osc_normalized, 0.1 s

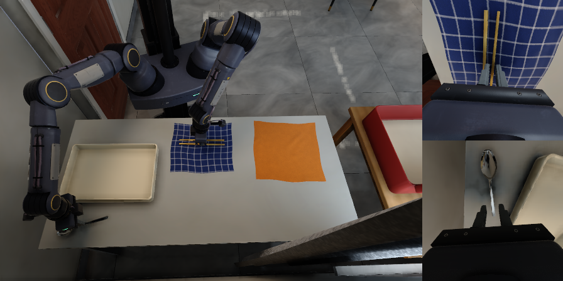R 550 -527 84, 0 0 -100, -100 4 0, 27. L 386 5 28, 0 0 -100, 93 -38 0, 13. Base. Camera 884 -162 986, -44 19 -88, 37 93 1

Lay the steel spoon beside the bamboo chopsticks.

[0.002, -0.013, -0.108, 0.002, 0.001, 0.009, 0.50, -0.012, 0.055, 0.101, 0.000, 0.000, 0.000, 0.38, 0.000, 0.000, 0.000]
